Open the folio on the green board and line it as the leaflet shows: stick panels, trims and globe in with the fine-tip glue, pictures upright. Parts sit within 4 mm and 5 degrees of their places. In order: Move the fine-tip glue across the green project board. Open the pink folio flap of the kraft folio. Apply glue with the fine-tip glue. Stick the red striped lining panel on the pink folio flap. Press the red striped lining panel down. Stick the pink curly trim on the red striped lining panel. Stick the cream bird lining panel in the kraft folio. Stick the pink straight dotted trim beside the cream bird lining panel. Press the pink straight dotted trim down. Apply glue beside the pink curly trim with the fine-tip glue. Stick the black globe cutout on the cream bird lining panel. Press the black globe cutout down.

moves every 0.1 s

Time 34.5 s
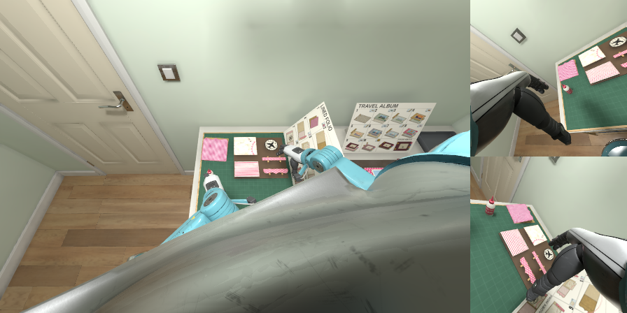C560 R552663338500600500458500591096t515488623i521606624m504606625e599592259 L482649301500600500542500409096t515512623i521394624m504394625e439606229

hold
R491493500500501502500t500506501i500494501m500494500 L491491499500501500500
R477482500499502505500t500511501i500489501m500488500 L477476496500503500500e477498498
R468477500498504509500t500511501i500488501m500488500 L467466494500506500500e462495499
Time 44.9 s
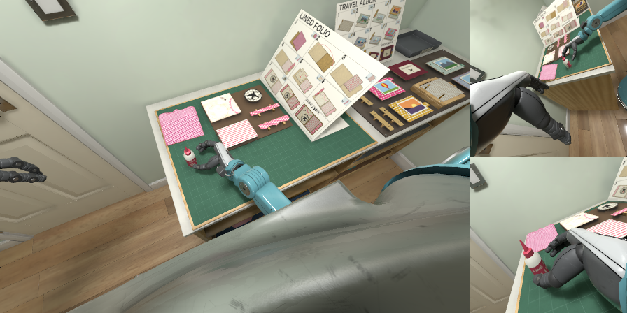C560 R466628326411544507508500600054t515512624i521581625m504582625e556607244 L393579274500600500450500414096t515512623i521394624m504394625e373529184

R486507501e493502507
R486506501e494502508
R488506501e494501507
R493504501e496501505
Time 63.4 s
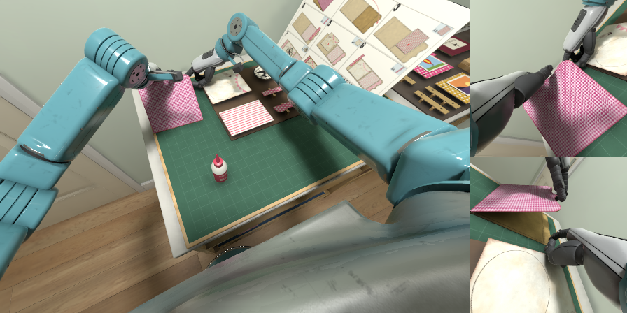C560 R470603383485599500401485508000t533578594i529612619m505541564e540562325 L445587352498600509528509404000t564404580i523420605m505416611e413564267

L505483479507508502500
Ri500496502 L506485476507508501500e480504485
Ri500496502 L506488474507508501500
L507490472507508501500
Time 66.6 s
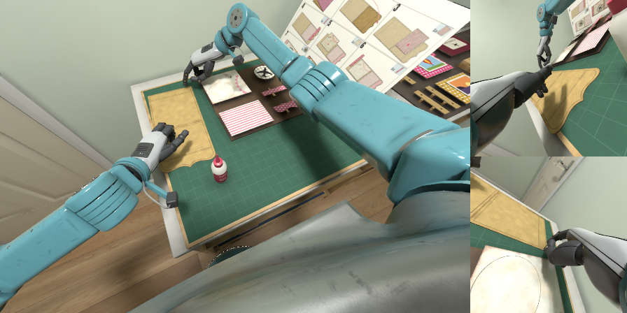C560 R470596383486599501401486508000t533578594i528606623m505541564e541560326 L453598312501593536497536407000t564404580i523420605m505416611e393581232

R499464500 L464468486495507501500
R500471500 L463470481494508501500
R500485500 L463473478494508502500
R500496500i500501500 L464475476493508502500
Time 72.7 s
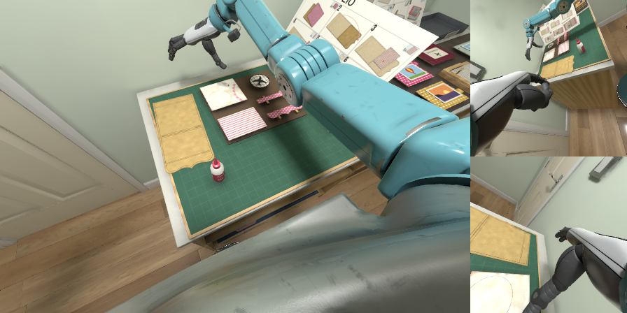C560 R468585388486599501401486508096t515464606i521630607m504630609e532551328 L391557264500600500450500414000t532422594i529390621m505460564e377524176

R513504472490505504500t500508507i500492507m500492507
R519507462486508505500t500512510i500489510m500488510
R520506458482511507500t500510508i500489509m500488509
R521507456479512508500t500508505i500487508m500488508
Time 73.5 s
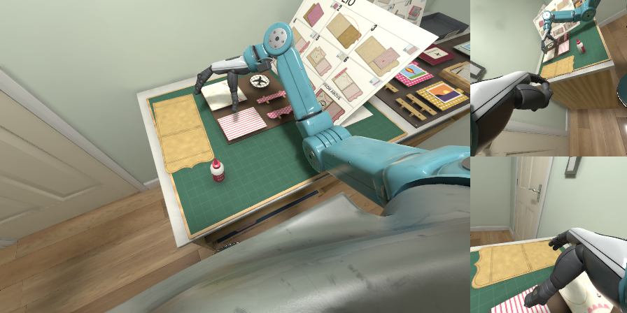C560 R484591352462584462413481545096t515481619i521603625m504603625e554588310 L391557264501600500450500414000t532422594i529390621m505460564e377524176

R521509454480510507500t500508504i500492501m500489500
R521509454480510507500t500507504i500490500m500487500
R520509453480511508500t500509504i500488500m500487500
R519509453479511508500t500510502i500488500m500489500e514525444
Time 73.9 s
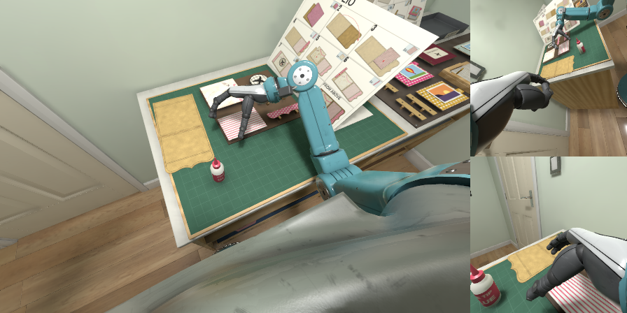C560 R492594332446566448424488563083t515490624i521589625m504587625e563600290 L391557264501600500450500414000t532422594i529390621m505460564e377524175

R518510453479511508500t500510501i500495500m500495500e514520440
R516511455480511507500t500509500i500496500m500497500e522511442
R513511458483509506500t500511500i500497500e521505444
R508508470489505504500t500512500e512502460
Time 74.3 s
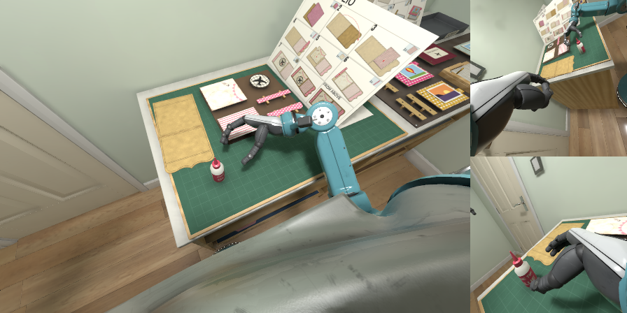C560 R498597314433546442435499576064t515503624i521583625m504583625e571606266 L391556264500600500450500414000t532422594i529390621m505460564e377524176

R503503486495502502500t500502500m500499500
Rt500504500i500496500m500497500
Rt500503500i501500500m500499500
Ri500499500
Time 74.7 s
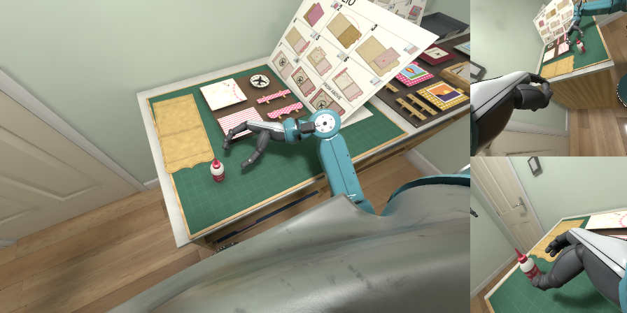C560 R498597312432544442435500576057t515509624i521581625m504581625e572606261 L392556264500600500450500414000t532422594i529390621m505460564e377524175

R495503497t500502500i500501500e503500499
R489508492t500501500i500499500e507499495
R486510489t500505500i500497500m500498500e505499492
R487509489500500501500t500503500i500501500m500500501e500500491
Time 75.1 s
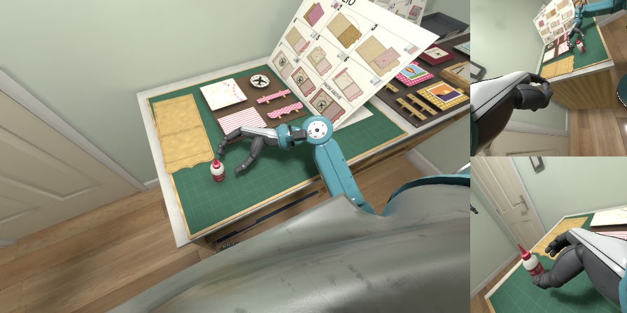C560 R494600308432544442435500576053t515512624i521579625m504581625e573606259 L392556264500600500450500414000t532422594i529390621m505460564e377524175

R488508490t500504500i500499500m500499500e501500493
R489508491t499500500i500502500m500501500e506498496
R490507491t500499500e506498497
R490506491t500499500
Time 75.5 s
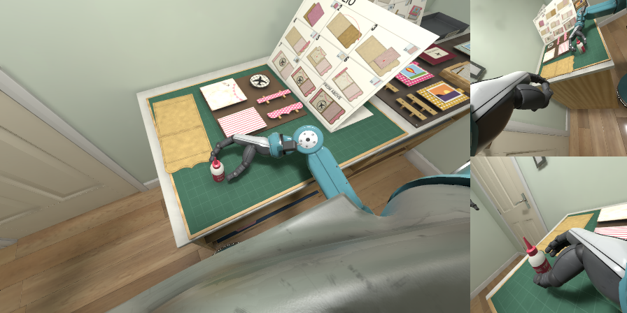C560 R489603305432544442435500576053t515513624i521581625m504581625e575605257 L392556264500600500450500414000t532422594i529390621m505460564e377524175

R493505493
hold
hold
R500500500t500501500i500499500
Rt500505500i500495500m500495500
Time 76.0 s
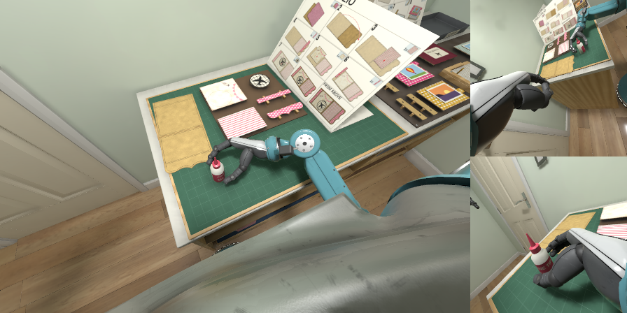C560 R488604303431544442435500576053t515513624i521581625m504582625e574605255 L392556264500600500450500414000t532422594i529390621m505460564e377524175

hold
Rt500505500i500495500m500495500
Rt500504500i500495500m500495500
Rt500504500i500495500m500495500
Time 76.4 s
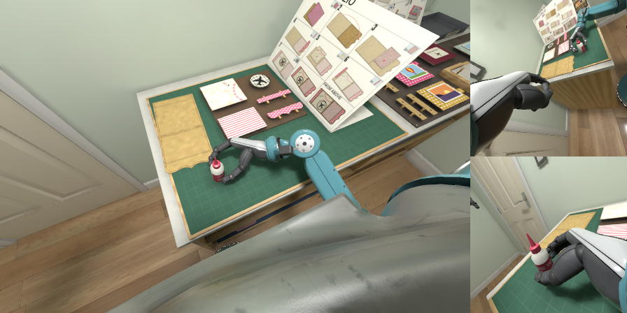C560 R488604303431544442435500576042t515518625i521575625m504576625e574605255 L392556264500600500450500414000t532422594i529390621m505460564e377524175

Rt500504500i500495500m500495500
Rt500504500i500495500m500495500
Rt500504500i500495500m500495500
Rt500505500i500495500m500495500
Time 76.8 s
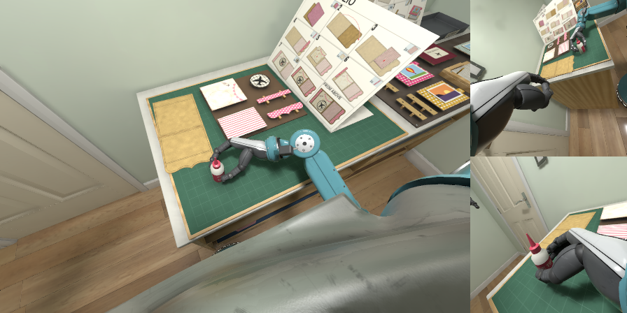C560 R488604303431544442435500576032t515522625i521569626m504569625e574605255 L392556264500600500450500414000t532422594i529390621m505460564e377524175

Rt499500500i500499500m500495500
Rt500503499i500498499m500500499
Rt500507498i500496499m500499499
Rt501510498i500495499
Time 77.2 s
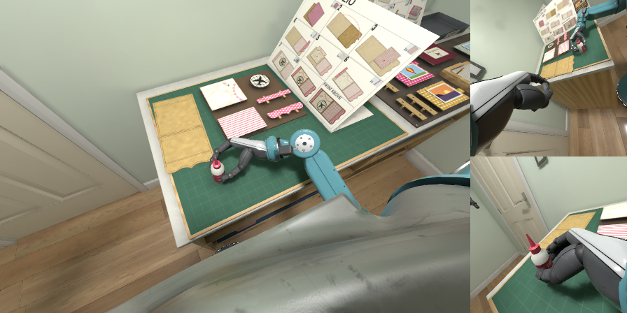C560 R488604303431544442435500576030t515523624i521568625m504568625e574605255 L392556264500600500450500414000t532422594i529390621m505460564e377524175

hold
Ri500494499m500498500
hold
Rm500497499
hold
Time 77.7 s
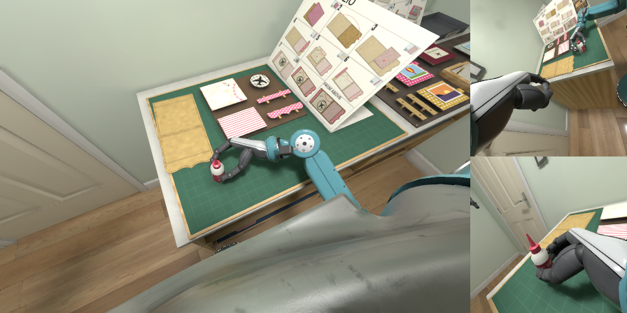C560 R488604303431544442435500576029t515524624i522568626m504568625e574605255 L392556264500600500450500414000t532422594i529390621m505460564e377524175

hold
R500496500
R500491500
R496487503506497499500
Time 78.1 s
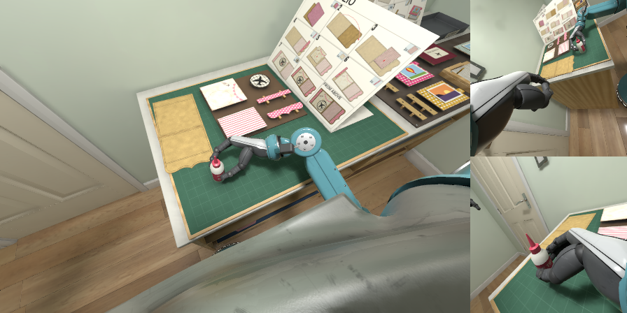C560 R488602303432544442435499576029t515524624i522568626m504568625e574605256 L392556264500600500450500414000t532422594i529390621m505460564e377524175

R489485506515494499500
R485485507522492499500
R485488507526491499500
R485490507527490499500
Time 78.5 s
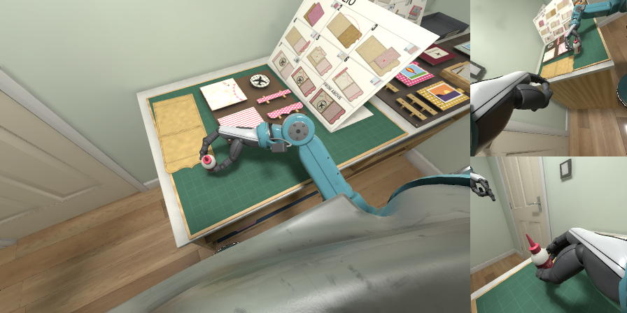C560 R482597306439563452426477563029t515524624i522568626m504568625e572606266 L392556264500600500450500414000t532422594i529390621m505460564e377524175

R484490507527490499500
R483491507527490499500e489498523
R483492507527490499500e488497522
R482493507527490498500
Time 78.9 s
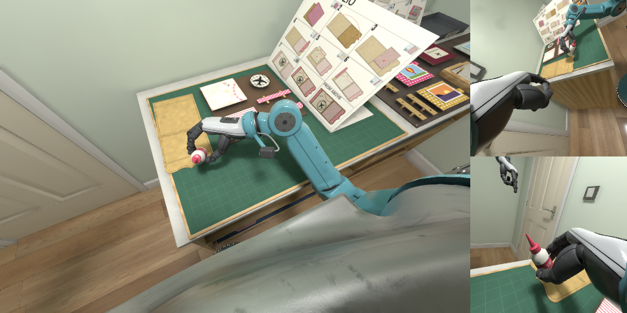C560 R475594310447580472418458538029t515524624i522568626m504568625e568605276 L392556264500600500450500414000t532422594i529390621m505460564e377524176

R482493507527490498500
R481494508527490499500
R481495508527490499500
R481496508527490499500
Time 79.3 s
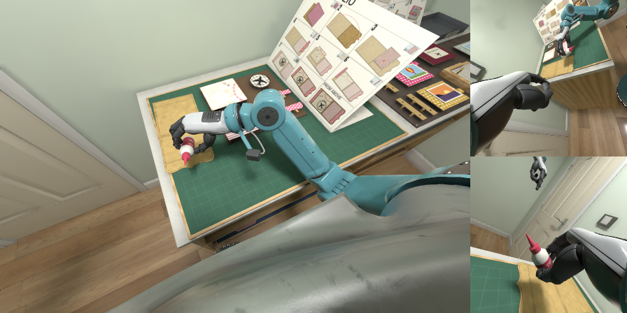C560 R467592315451587498413451506029t515523624i522568626m504568625e564602286 L392556264500600500450500414000t532422594i529390621m505460564e377524175

R481497508527490499500
R480497508527490499500e488494515
R480498508527490499500
R481499508527490499500
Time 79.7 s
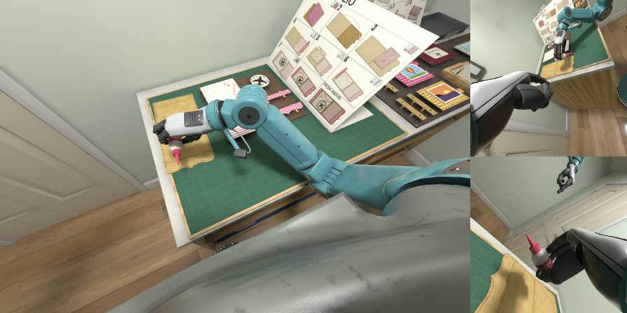C560 R458592319450583526414456474029t515523624i522568626m504568625e559599293 L392556264500600500450500414000t532422594i529390621m505460564e377524176

R482501509527490499500
R481501508527490499500
R481501508527490499500
R482502509527490499500
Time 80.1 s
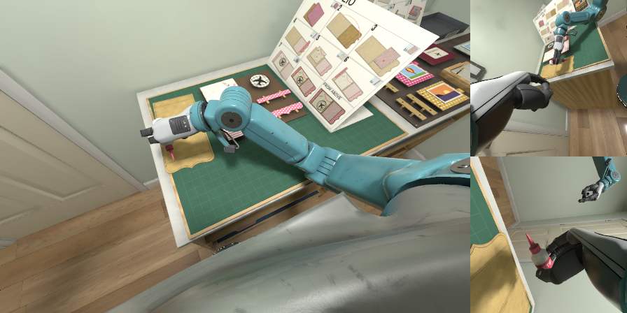C560 R450591324446569549419474447029t516523624i522568626m504568625e556596299 L392556264500600500450500414000t532422594i529390621m505460564e377524176

R483502509527490499500
R483503508527490498500
R484504508526490498500e494493509
R484505509526490499500
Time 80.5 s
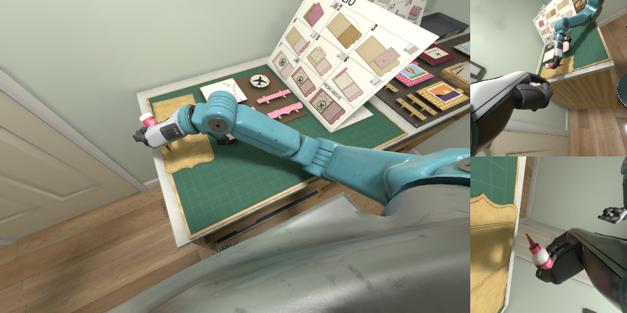C560 R443592328439548563428500430029t516523624i522568626m504568625e554593304 L392556264500600500450500414000t532422594i529390621m505460564e377524176

R485506508527490499500
R486506508528490499500
R487506508527490499500
R487507508526490498500
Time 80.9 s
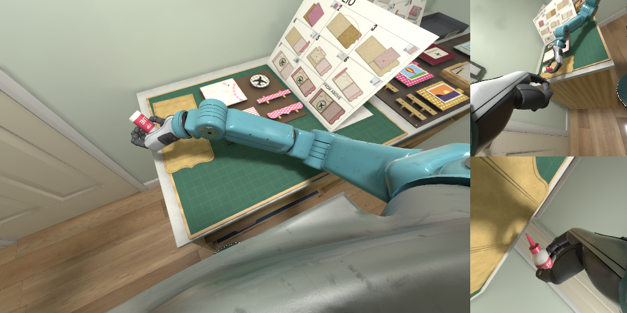C560 R436594332429522568439530427029t516524624i522568626m504568625e553589309 L392556264500600500450500414000t532422594i529390621m505460564e377524176

R487508509525491498500
R490506507518493499500
R495503503
hold
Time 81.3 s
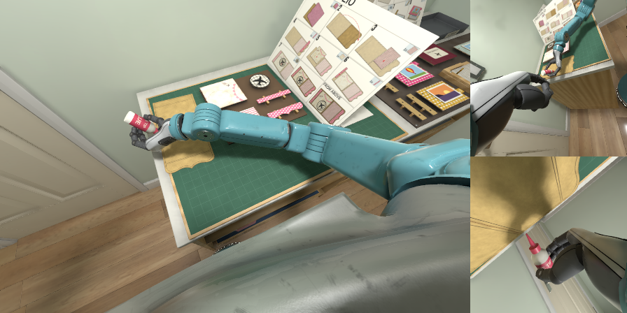C560 R432596334424509565445546430029t516524624i522568626m504568625e551585312 L392556264500600500450500414000t532422594i529390621m505460564e377524175

R500500499500500500500
hold
R500500500
R500504499
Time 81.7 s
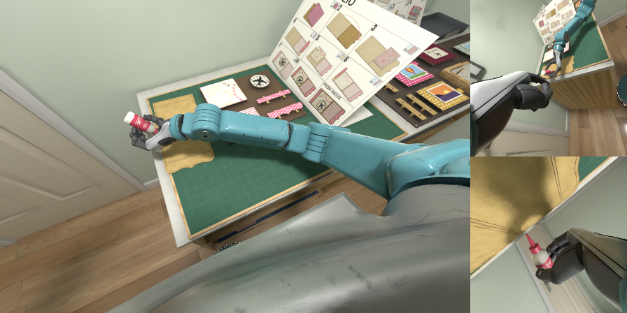C560 R432596334424509565445546430029t516524624i522568626m504568625e551585312 L392556264500600500450500414000t532422594i529390621m505460564e377524175

R500510497500500501500
R501512496
R501510498
R500506500
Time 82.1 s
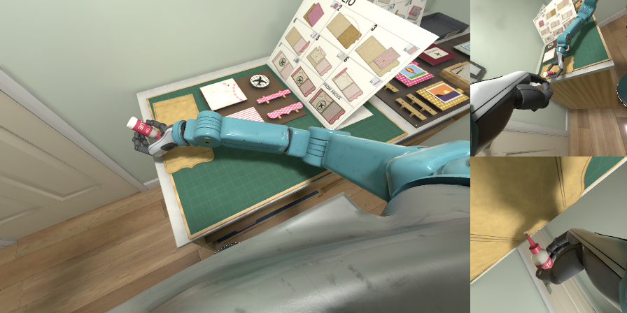C560 R433600333424508565445546430029t516524624i522568626m504568625e552587311 L392556264500600500450500414000t532422594i529390621m505460564e377524176

R500503500
R500499500
R500494500
R514493505
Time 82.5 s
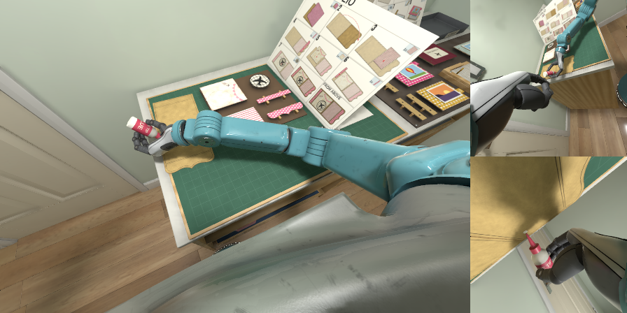C560 R433599333424508565445546430029t515524624i522568626m504568625e552587311 L392556264500600500450500414000t532422594i529390621m505460564e377524175

R535496513e534493506
R549500519
R553501520
R539502514
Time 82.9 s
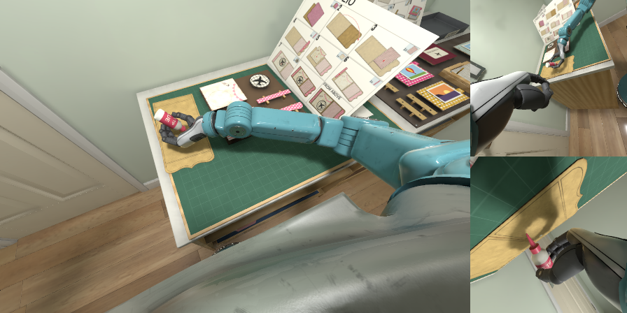C560 R453599341424508565445546430029t516524624i522568626m504568625e569581314 L392556264500600500450500414000t532422594i529390621m505460564e377524175

R518504507
R503506501
hold
R500499500
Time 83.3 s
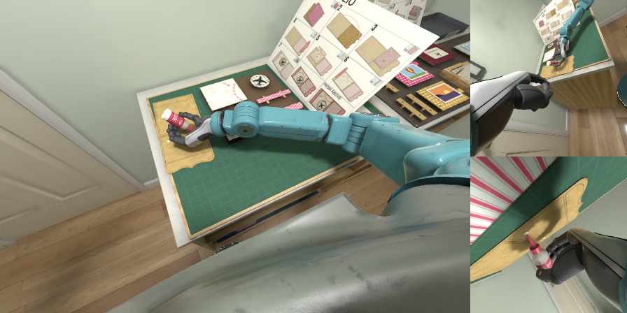C560 R455601341424508565445546430029t515524624i522568626m504568625e574579314 L392556264500600500450500414000t532422594i529390621m505460564e377524175

R500494500
R503493492
R508497478
R512500469
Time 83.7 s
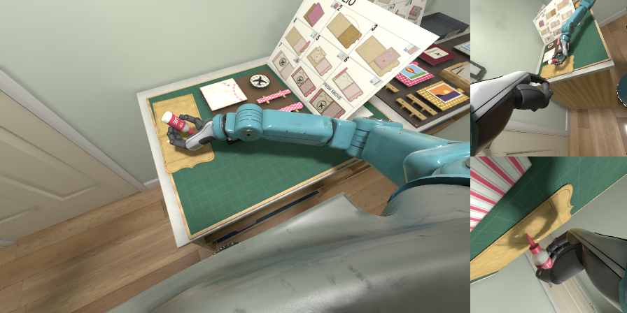C560 R457599335424508565445546430029t516524624i522568626m504568625e576581312 L392556264500600500450500414000t532422594i529390621m505460564e377524175

R512501467
R509502476
R504505489
R500505498
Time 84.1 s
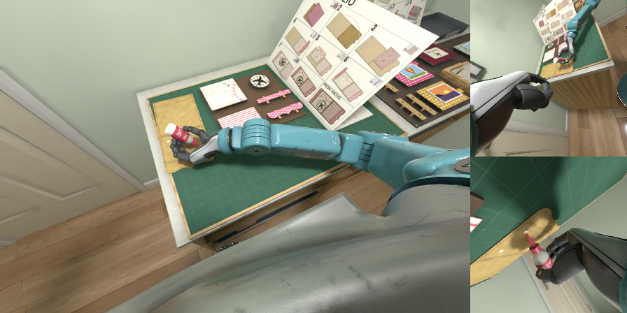C560 R460600327424508565445546430029t515524624i522568626m504568625e580585306 L392556264500600500450500414000t532422594i529390621m505460564e377524176

R499504500
R500499500
R500493500
R486492495
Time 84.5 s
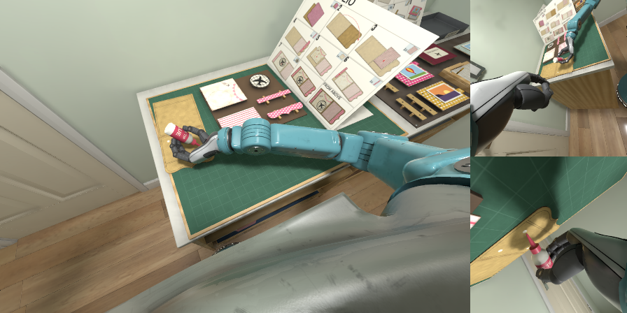C560 R460599327424508565445546430029t515524624i522568626m504568625e580585306 L392556264500600500450500414000t532422594i529390621m505460564e377524175

R465497487e463520493
R451500482
R447501481
R461502485
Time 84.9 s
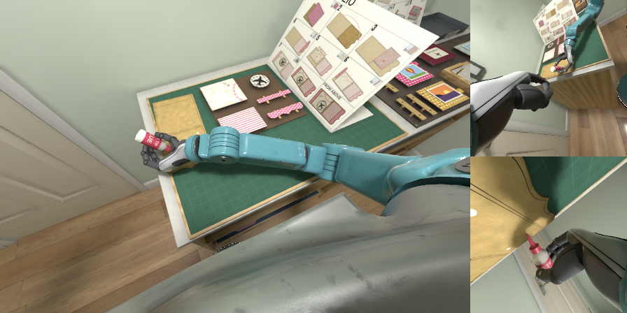C560 R440599320424508565445546430029t516524624i522568626m504568625e561593303 L392556264500600500450500414000t532422594i529390621m505460564e377524176

R482505492
R497506498
hold
R500499500
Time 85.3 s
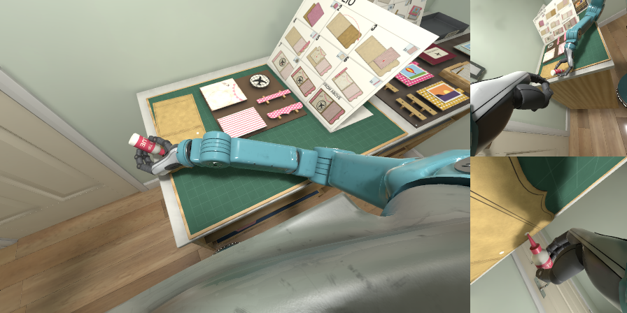C560 R438601319424508565445546430029t515524624i522568626m504568625e556595301 L392556264500600500450500414000t532422594i529390621m505460564e377524176

R500494499
R503493490
R508497474
R508502473
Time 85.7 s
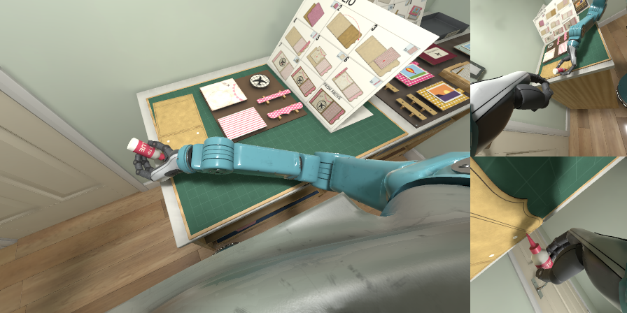C560 R440599312424508565445546430029t515524624i522568626m504568625e557596299 L392556264500600500450500414000t532422594i529390621m505460564e377524175

R504505486
R501505497t502508499
R500504500
R500499500
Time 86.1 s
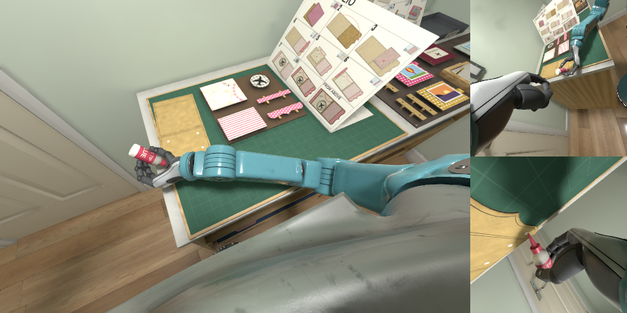C560 R440601310424508565445546430029t516523625i522568626m504568625e558598296 L392556264500600500450500414000t532422594i529390621m505460564e377524175

R500494500
R507493503e505500500
R518496506e518498502
R526500508
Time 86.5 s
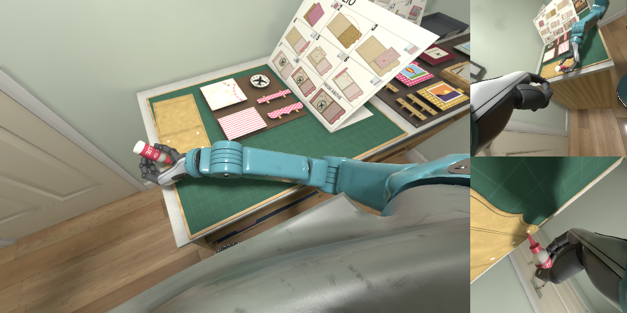C560 R445599312424508565445546430029t517524625i522568626m504568625e561597296 L392556264500600500450500414000t532422594i529390621m505460564e377524175

R528500509
R521502507t499508498i499494498
R510505503
R502506501
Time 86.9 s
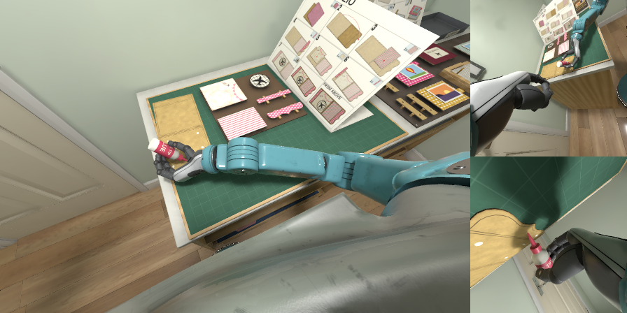C560 R452600314424508565445546430029t516523624i521568625m504568625e571595298 L392556264500600500450500414000t532422594i529390621m505460564e377524175

hold
R500499500
R500493500
R506493503
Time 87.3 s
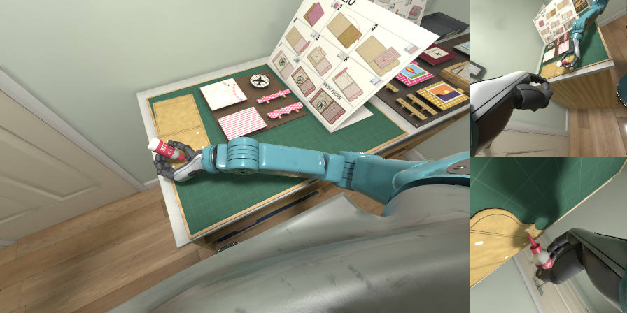C560 R453599314424508565445546430029t516523624i521568625m504568625e571595298 L392556264500600500450500414000t532422594i529390621m505460564e377524175

R517497507
R525500510
R528501511
R520503509
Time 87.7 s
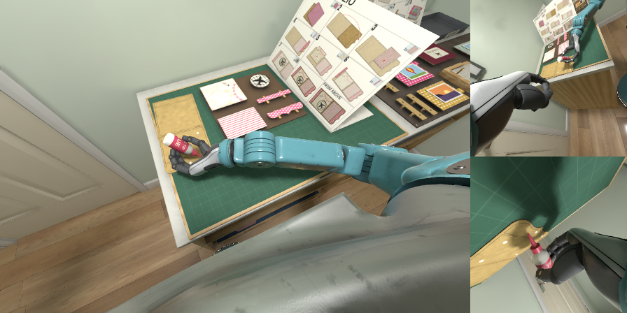C560 R463599318424508565445546430029t516523624i521568625m504568625e581589300 L392556264500600500450500414000t532422594i529390621m505460564e377524175

R509505504
R502505501
R500504500
R500499500
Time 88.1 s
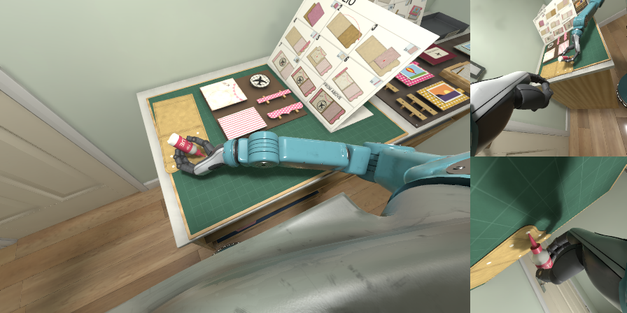C560 R464601319424508565445546430029t515523624i521568625m504568625e583588300 L392556264500600500450500414000t532422594i529390621m505460564e377524175

R500493500
R500492500
R500496500
hold
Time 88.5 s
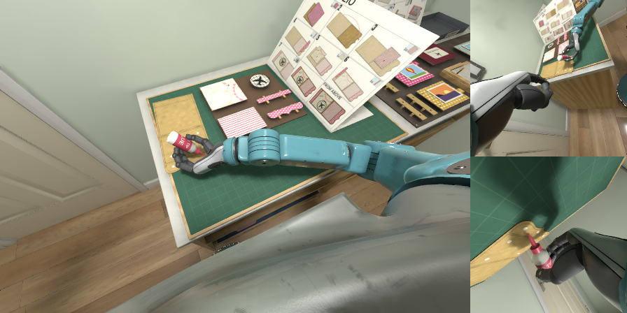C560 R464598319424508565445546430029t515523624i521568625m504568625e583588301 L392556264500600500450500414000t532422594i529390621m505460564e377524175

hold
R491501522e491494512
R483502544501500500500e483485526
R479501554502499500500e479478534
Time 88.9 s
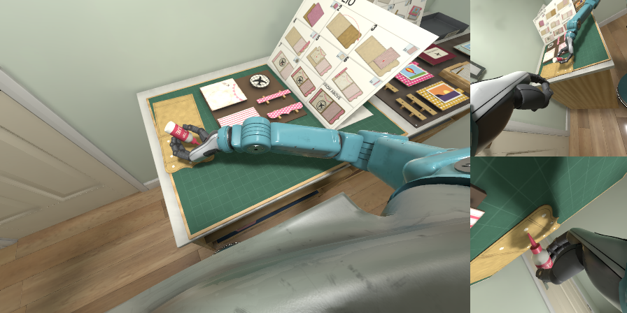C560 R459599331424507565445547431029t515523624i521568625m504568625e580585306 L392556264500600500450500414000t532422594i529390621m505460564e377524175

R479502553503499500500
R479501553503499500500
R481502550
R489503533501500499500
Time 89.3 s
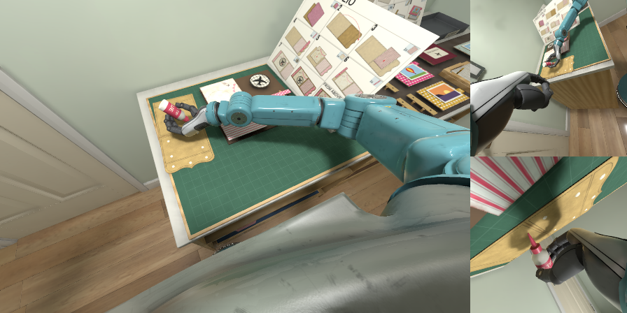C560 R451600352423505564446549432029t515523624i521568625m504568625e569572321 L392556264500600500450500414000t532422594i529390621m505460564e377524175

R497505512
R501505500500500500500
hold
R500497500
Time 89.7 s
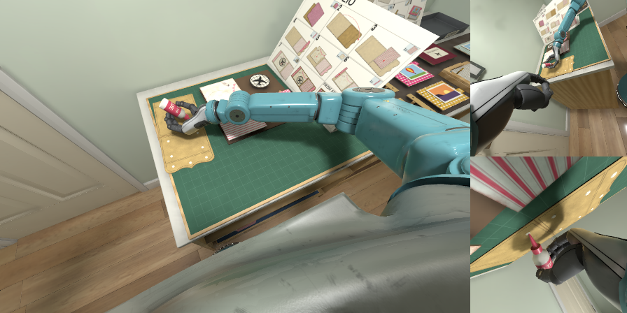C560 R450601353423505564446549432029t515523624i521567625m504568625e568569323 L392556264500600500450500414000t532422594i529390621m505460564e377524175

R496493499
R478494492
R458498484
R448501481
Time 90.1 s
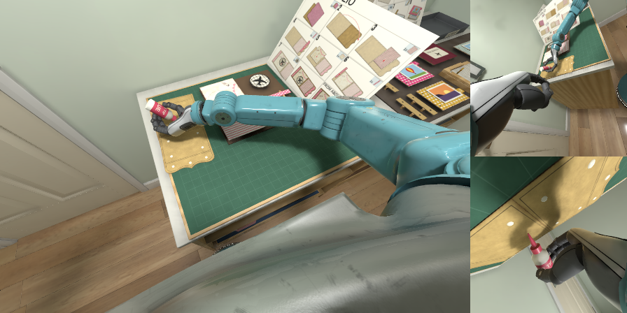C560 R439599349423505564446549432029t515523624i521567625m504568625e560574321 L392556264500600500450500414000t532422594i529390621m505460564e377524175

R451501481
R469503487
R489505495
R499505500
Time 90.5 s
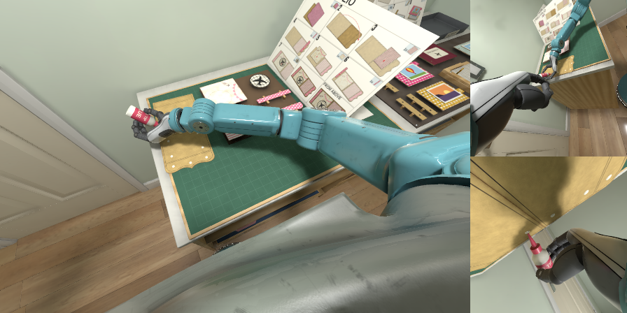C560 R428601345423505564446549432029t515523624i521567625m504568625e547579318 L392556264500600500450500414000t532422594i529390621m505460564e377524176

hold
R500497500
R499493502
R494494515e492487508
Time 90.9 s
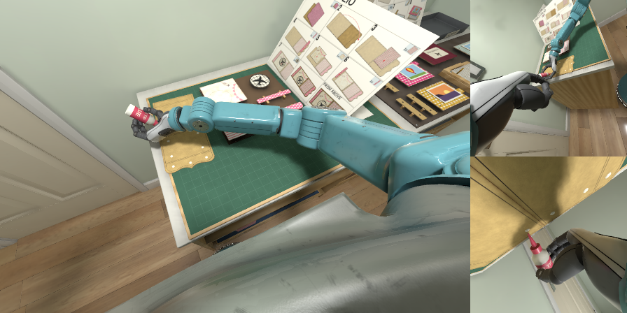C560 R427599346423505564446549432029t515523624i521567625m504568625e547578318 L392556264500600500450500414000t532422594i529390621m505460564e377524176

R488498530e483474515
R486500538e477472514
R487500539e475485504
R488500538
